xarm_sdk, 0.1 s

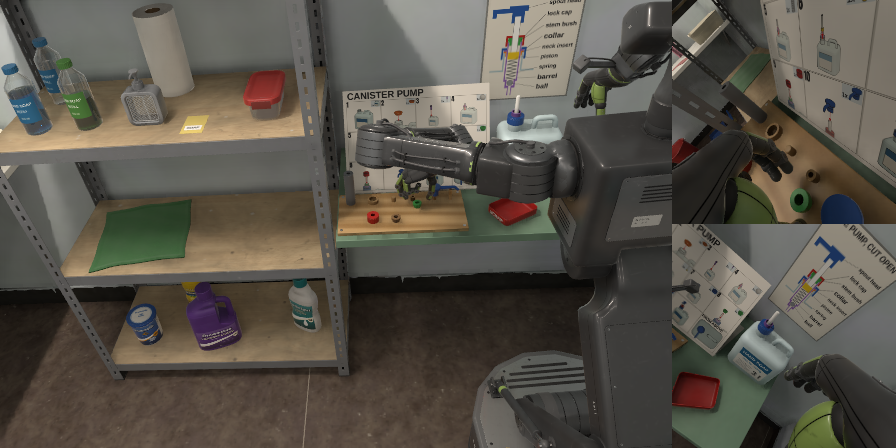R 281 3 1078, 0 0 -100, 100 0 0, 96, tips 15 -12 123, 21 106 124, 4 106 125, -13 107 122, -28 104 102. L 428 364 785, 0 0 -100, -34 -94 0, 47, tips 15 -16 124, 24 -78 126, 6 -78 125, -10 -40 66, -21 -40 59. Base. Camera -793 560 1742, 76 3 -65, -4 -100 -9
right.set_servo_cartesian([280.8, 2.9, 1078.4, -179.9, -0.2, 90.0])
right.set_gripper_position(850)
right.move_thumb(15.0, -12.0, 123.1)
right.move_index(21.1, 105.6, 124.2)
right.move_middle(4.0, 106.3, 125.3)
right.move_ring(-12.5, 106.7, 121.6)
right.move_little(-28.1, 104.4, 102.2)
left.set_servo_cartesian([428.4, 364.0, 784.7, 179.9, -0.2, -19.6])
left.set_gripper_position(414)
left.move_thumb(15.3, -15.9, 124.5)
left.move_index(24.2, -77.7, 125.7)
left.move_middle(5.9, -77.8, 125.5)
left.move_ring(-10.0, -40.0, 65.8)
left.move_little(-21.2, -39.5, 59.0)
base.move(0.0, 0.0, 0.0)

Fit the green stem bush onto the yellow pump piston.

right.set_servo_cartesian([280.7, 3.0, 1078.4, -179.9, -0.2, 90.0])
right.move_thumb(14.9, -12.0, 123.1)
left.set_servo_cartesian([429.3, 363.8, 776.4, 179.9, -0.2, -19.6])
left.set_gripper_position(286)
left.move_thumb(15.3, -27.9, 124.5)
left.move_index(24.2, -64.7, 125.8)
left.move_middle(5.9, -65.8, 125.5)
left.move_ring(-10.0, -40.2, 65.4)
left.move_little(-20.9, -39.5, 59.1)
